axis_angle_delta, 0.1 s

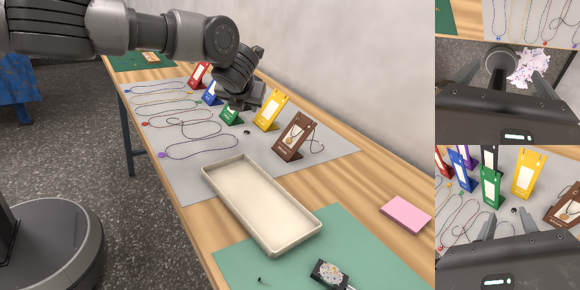R 751 -331 973, 43 56 -71, 79 -61 0, 49. L 458 3 1152, 0 0 -100, 0 -100 0, 110. Camera 446 -924 1301, 31 76 -57, 94 -33 7

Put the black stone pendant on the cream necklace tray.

right position: 2.3 1.3 -4.6; rotation: -0.46 -0.83 -0.31 0.5; gripper: 3.4
left position: -0.1 0.0 0.0
